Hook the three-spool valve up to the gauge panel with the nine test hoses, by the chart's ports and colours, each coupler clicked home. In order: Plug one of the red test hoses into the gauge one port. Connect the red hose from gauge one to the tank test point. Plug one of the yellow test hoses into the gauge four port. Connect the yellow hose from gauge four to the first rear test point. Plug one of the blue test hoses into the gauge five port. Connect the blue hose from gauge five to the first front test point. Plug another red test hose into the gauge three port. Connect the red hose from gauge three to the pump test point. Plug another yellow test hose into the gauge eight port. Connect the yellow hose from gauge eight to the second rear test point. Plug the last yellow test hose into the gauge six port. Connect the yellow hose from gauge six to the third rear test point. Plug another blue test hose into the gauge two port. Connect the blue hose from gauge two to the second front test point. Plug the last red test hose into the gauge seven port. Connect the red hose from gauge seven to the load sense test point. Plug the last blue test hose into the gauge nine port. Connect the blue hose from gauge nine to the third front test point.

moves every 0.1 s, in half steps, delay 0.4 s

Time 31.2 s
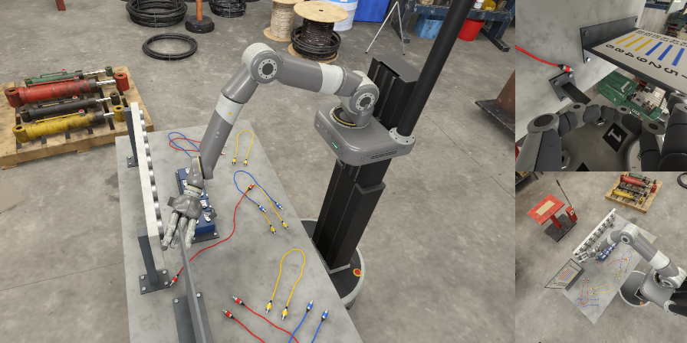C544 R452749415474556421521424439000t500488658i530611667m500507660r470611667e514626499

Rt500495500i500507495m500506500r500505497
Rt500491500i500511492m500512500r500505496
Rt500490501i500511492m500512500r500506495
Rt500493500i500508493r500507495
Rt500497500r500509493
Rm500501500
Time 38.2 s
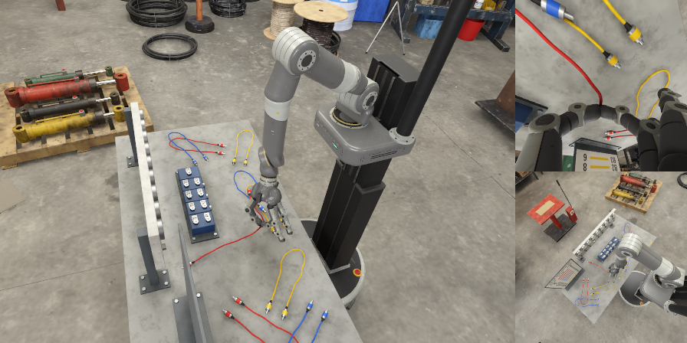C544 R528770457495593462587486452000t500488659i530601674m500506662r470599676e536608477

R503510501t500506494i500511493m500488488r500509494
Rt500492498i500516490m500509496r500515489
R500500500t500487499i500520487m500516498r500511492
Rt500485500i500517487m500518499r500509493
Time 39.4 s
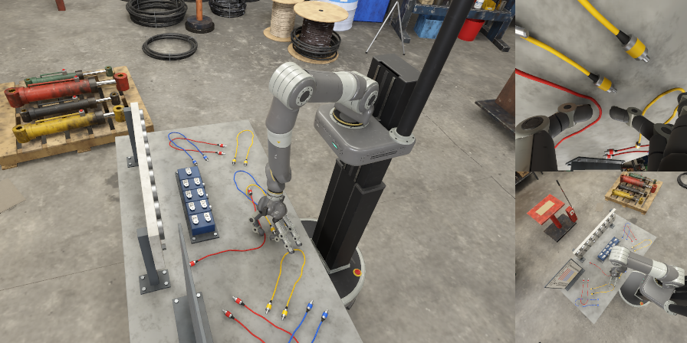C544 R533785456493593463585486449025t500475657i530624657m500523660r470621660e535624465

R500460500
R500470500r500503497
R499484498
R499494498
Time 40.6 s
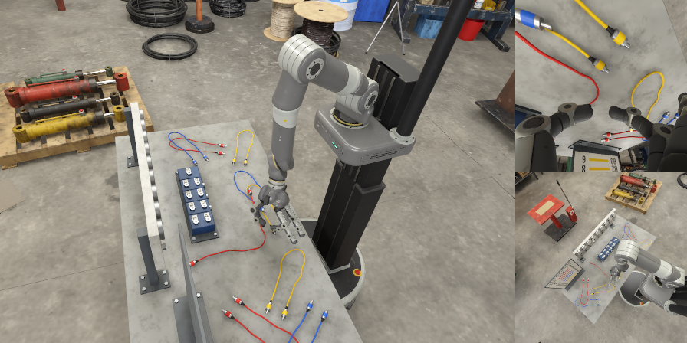C544 R533770456493593463585486449024t500475658i530624657m500522660r470622659e539608472

R480400485491472519500t500510496i500493506m500486493r500499501
R473422483495450524500t500501500i500499501m500498500r500503497
R473442483501438528500t500498502i500502498m500506504r500505496
R477454488505434531500
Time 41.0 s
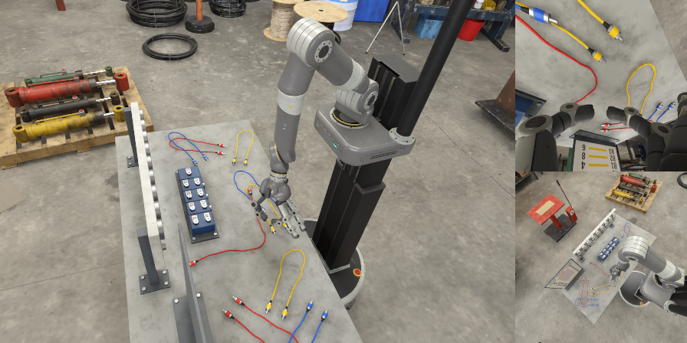C544 R532757455491592461586487450017t500478657i530624657m500518658r470621660e546595479

R485460491507434532500m500506503
R489466494507434532500
R487472495509432531500m500501500
R481476491510430533500
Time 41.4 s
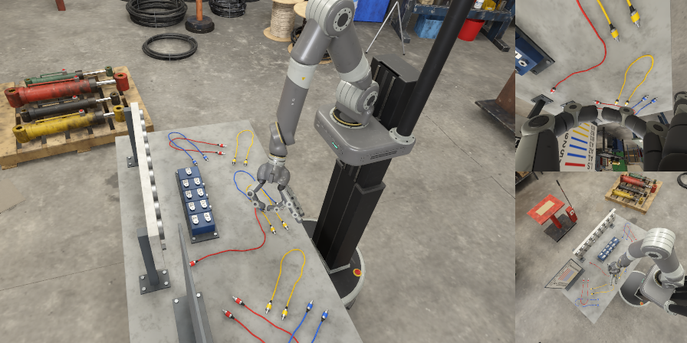C544 R527739452489588455598502481008t500482656i530622659m500513657r470621660e556581491

R477482486511430535500
R472486486513432536500
R471492484515432535500
R469494483514430533500
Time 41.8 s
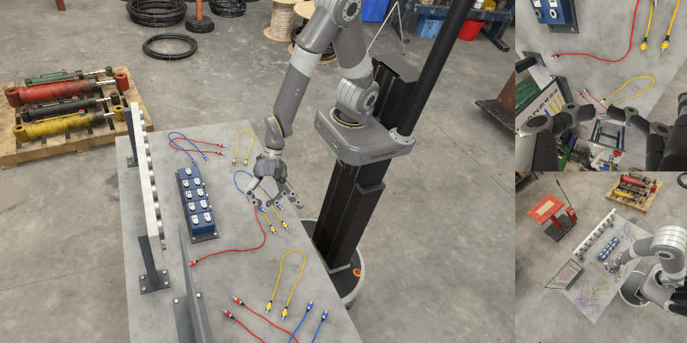C544 R524731450491589455591526533017t500479658i530624657m500519660r470625657e561577496

R467498484516430532500
R467500484517430534500
R469504483517430534500
R469506483518430531500
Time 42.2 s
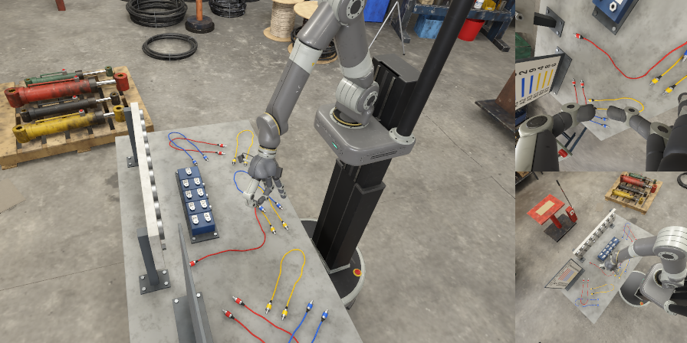C544 R518728447490591459551540576017t500479658i530625657m500519660r470625657e563576496

R469508483518430531500
R469510483519430533500
R469512485521432532500
R471512484522432530500
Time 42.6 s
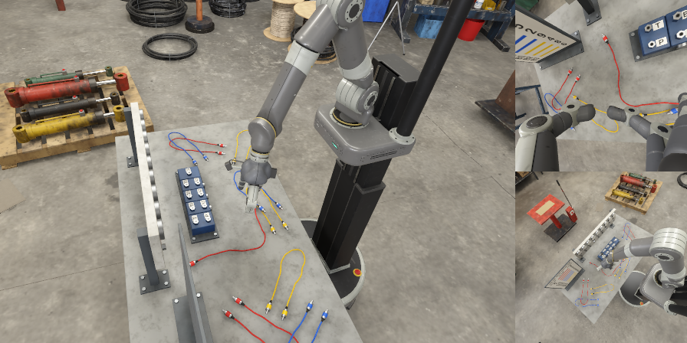C544 R511728444488593465492534594017t500479658i530625657m500519660r470625657e561578493

R471514484521432528500
R470518487521432528500
R471518489521432528500
R475518487521430528500
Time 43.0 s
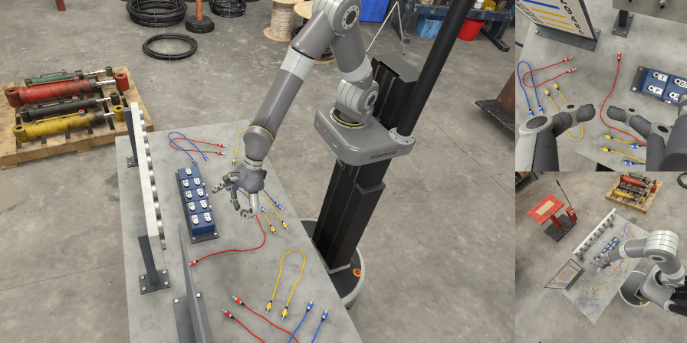C544 R504730440482594471438512577017t500479658i530625657m500519660r470625657e559581489

R476520489520432526500
R473520488520434526500
R474522490520434526500
R476524489520434526500
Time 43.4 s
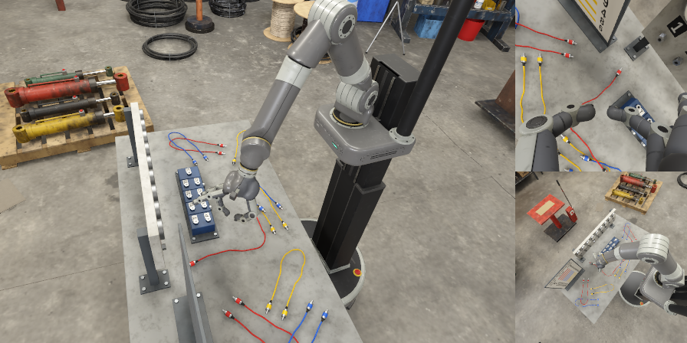C544 R497734437476594476407485533017t500479658i530625657m500519660r470625657e556585484

R476524489519434524500
R474524491521434524500
R474524491519436524500
R476524491519436524500
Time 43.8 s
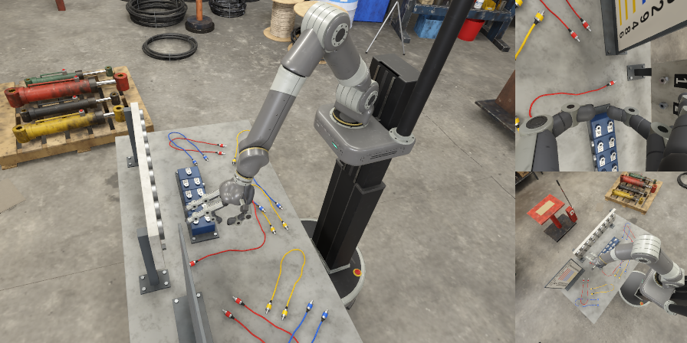C544 R491739435470593477409465479017t500479658i530625657m500519660r470625657e552589481

R476524491519436524500
R474526491517438523500
R475528493517438523500
R476526491517438523500
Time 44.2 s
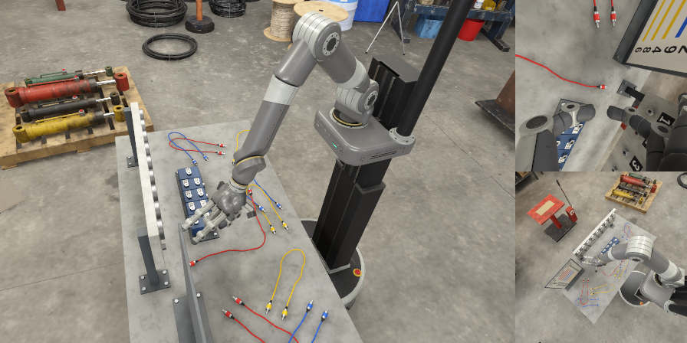C544 R486744432466590475440458432017t500479658i530625657m500519660r470625657e547595478

R476528491515438524500
R473532492515440524500
R467540490512440523500
R464548487511444521500
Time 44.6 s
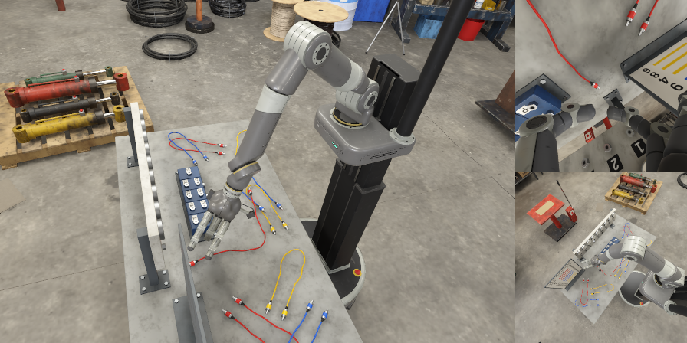C544 R480750430463588470488463408017t500479658i530625657m500519660r470625657e542601477

R465558489510458518500
R471562489505474511500
R483550492501488506500
R493530499
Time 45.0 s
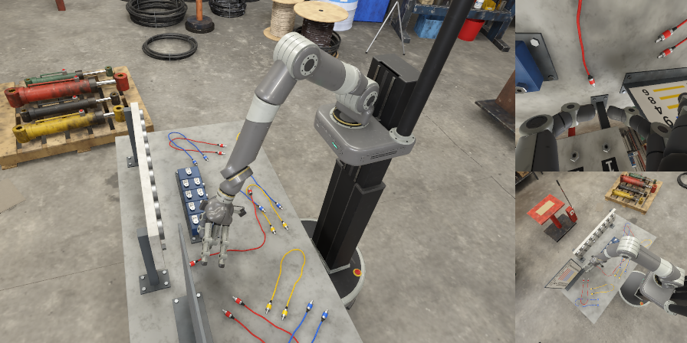C544 R474758427464585462539477411017t500479658i530625657m500519660r470625657e535609476

R498514501
R503508501
R500504500
R500502500
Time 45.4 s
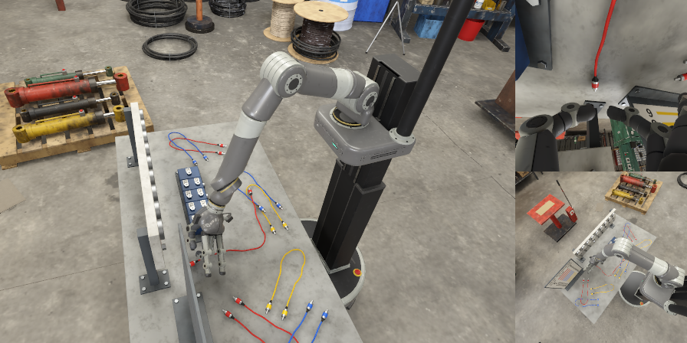C544 R468770425466584458560486421017t500479658i530625657m500519660r470625657e528622474

hold
hold
hold
R497520499502498499500
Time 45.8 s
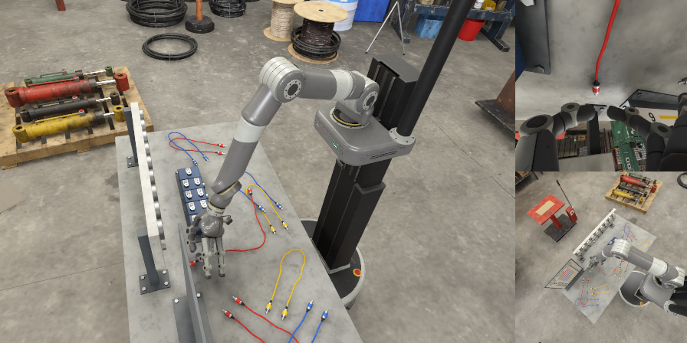C544 R468772425465584458560486421017t500479658i530625657m500519660r470625657e528624473

R496544500
R496556500500498500500
R497554499
R500544500
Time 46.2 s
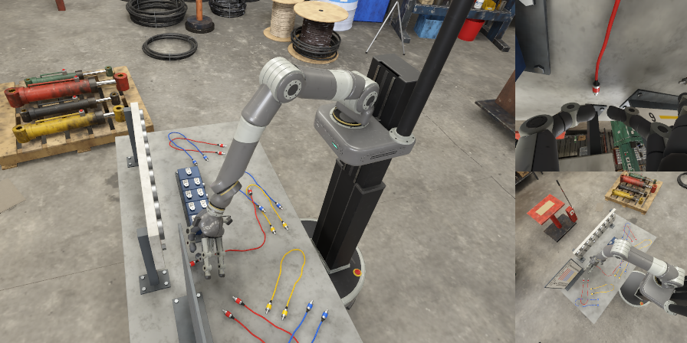C544 R468773425465584458560486421017t500479658i530625657m500519660r470625657e528624473

R500532500
R498516501
R500506500t500504501m500495500
hold
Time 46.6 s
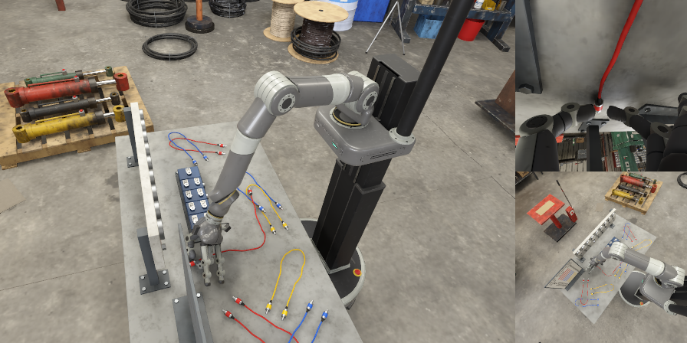C544 R467785425466584458561486422017t500479658i530625657m500519660r470625657e525634471

Rm500495500
R504506498500498500500t500498501m500499500
R504504498t500500499i500498502m500495497r500497502
R503498497t500501499i500496504m500494496r500496504
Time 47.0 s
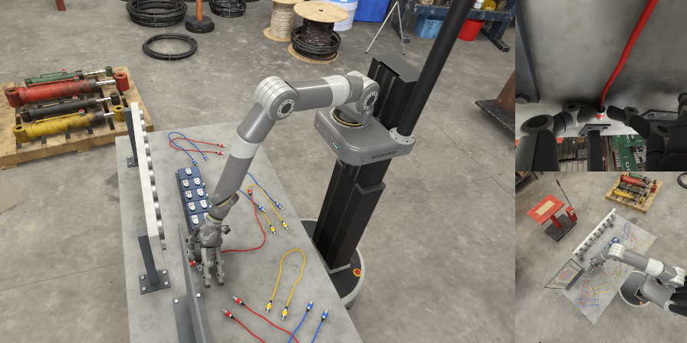C544 R467787425465584458561486422013t500481657i530625657m500518660r470625657e525638470

R502488499i500495504m500495497r500495504
R500478500i500495504r500496504
R500470500t500503499i500496503r500496503
R500456500t500504499i500494504m500496499r500495504
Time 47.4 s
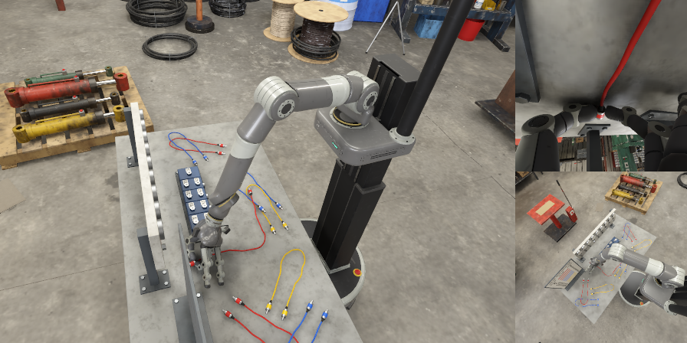C544 R467787425466584458562487422010t500482657i530624657m500515660r470623658e525638470

R500444500t500505498i500493505m500495498r500496503
R500438500i500493505m500494498r500494504
R500444500t500505497i500495504m500492496r500494504
R500460500t500506497i500494504m500491496r500494504
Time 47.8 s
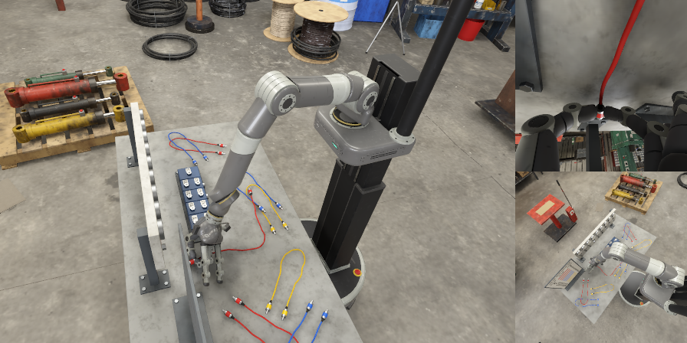C544 R467782425466584458562486422009t500482657i530618662m500514659r470618662e526634471

R500474500i500494504m500490496r500493504
R500488500t500507496i500494504m500490495r500493504
Rt500508496i500494503m500489495r500493504
Ri500495503m500488494r500494504
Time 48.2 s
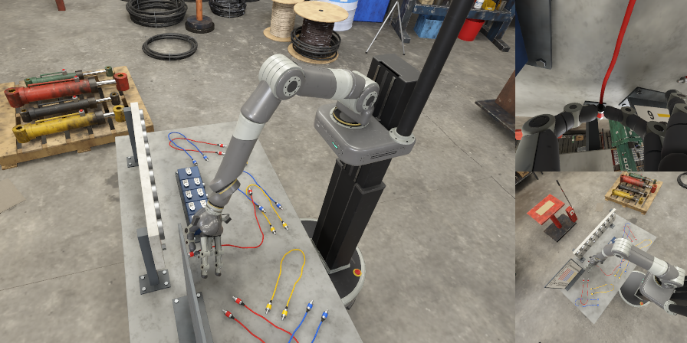C544 R467769425466584458562486422008t500482657i530611667m500514660r470612667e528623475

Rt500509495i500495502m500487493r500494503
R503494503t500510495i500495502m500486493r500494503
R513472514i500495503m500485492r500495502
R524446529500498500500i500496502r500496502
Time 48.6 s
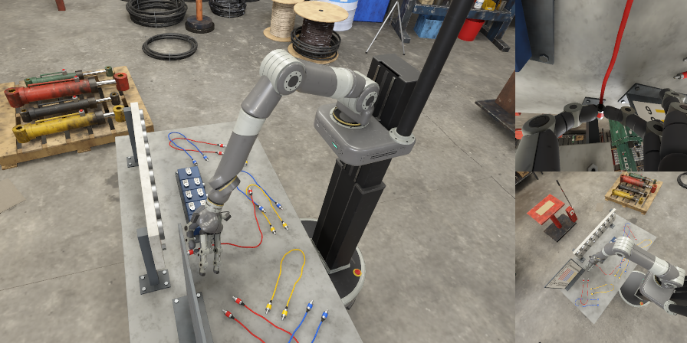C544 R467767425466584458562486422008t500483658i530603672m500514660r470604671e528620476

R540422548500492500500t500511494m500484491
R553410562501484502500i500497501
R560408572500474504500t500512492m500482489
R564412577500466504500i500501500m500481489
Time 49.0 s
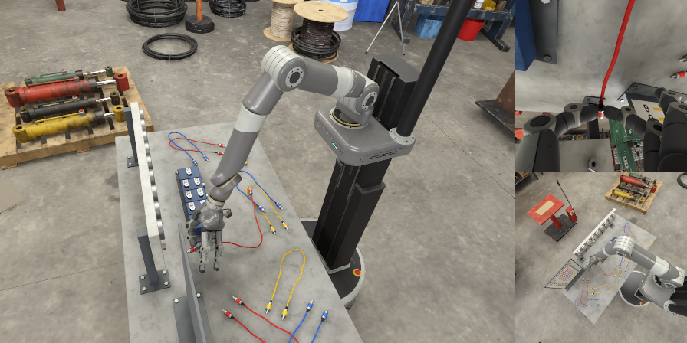C544 R469763427466584458562486423008t500483658i530598675m500514661r470598675e529617477

R566416581499462503500i500503499r500502499
R566420582499458503500t500513491i500504498m500480488r500504498
R568422582499456503500i500504498m500479487r500505498
R570422581499456503500t500514491i500504498m500478487r500505498
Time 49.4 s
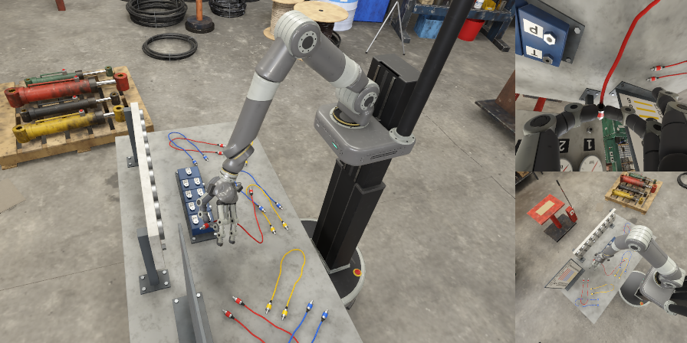C544 R481744440470583453573489432008t500483658i530595676m500514661r470596676e536598489

R567418580497456503500t500514490m500478486
R564414577497458503500t500515490m500477486
R557406571496458502500
R551400563496456502500t500516489m500476484r500499500
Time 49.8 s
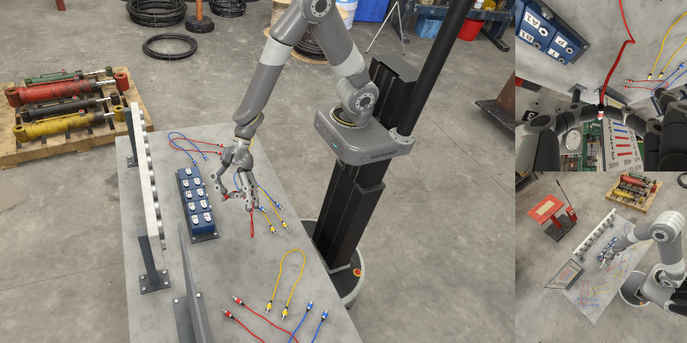C544 R495725458482582445590492458008t500483658i530599674m500514661r470600674e546582510

R544392555498456501500
R537384549498456501500i500499500m500475483r500498501
R530378539496456502500
R522374532494456501500t500517488i500498501m500473483r500498501
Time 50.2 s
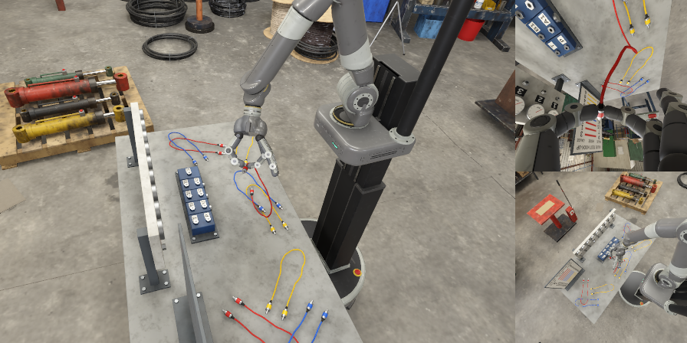C544 R509705474497580440599495488008t500483658i530601673m500514661r470602673e565570520

R517372523496458500500
R510370518496462500500t500518487i500498501m500472481r500498501
R507372512496470500500i500497501r500498501
R504380509497478499500t500519486i500497501m500471480r500498501
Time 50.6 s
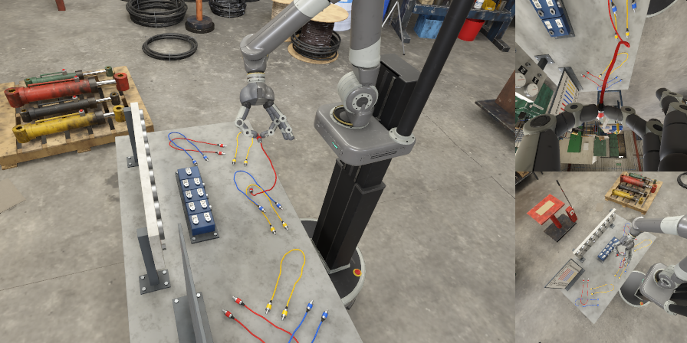C544 R518679483514579440598498520008t500483658i530600673m500514661r470600674e584564525

R502400504497486497500
R503424497i500498501m500471479r500498501
R516458471
R534484444501502497500
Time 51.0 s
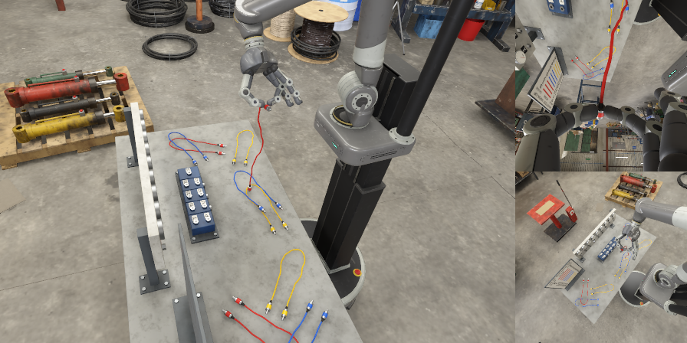C544 R520651487527578443590500543008t500483658i530597675m500514661r470598675e594563526

R552496414504514494500
R561498395507524491500
R561506389507534486500
R546520391507544482500
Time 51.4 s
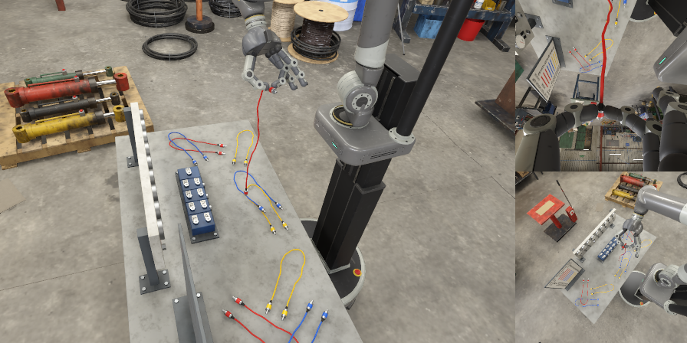C544 R523638483530577443589499546008t500483658i530595676m500514661r470596676e598563526

R507552410508548479500
R471584432508550477500
R443600455505552476500
R433602470501552478500
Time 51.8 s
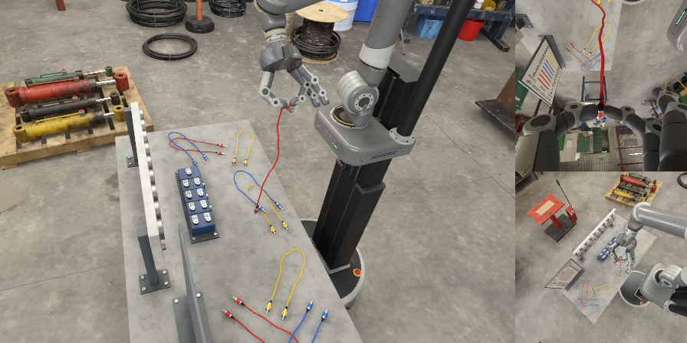C544 R536639460525578442596489526008t500483658i530595676m500514661r470596676e610563527

R430602478499552478500
R428602481499552478500
R426604480495552478500
R427604477493552479500
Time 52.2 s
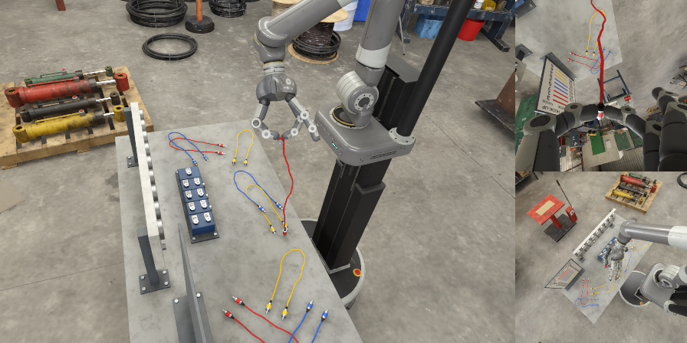C544 R528657446517577439595471489008t500483658i530595676m500514661r470596676e603563524

R428602479491552480500
R428602479489552481500
R426602480488554481500
R426602480487552484500
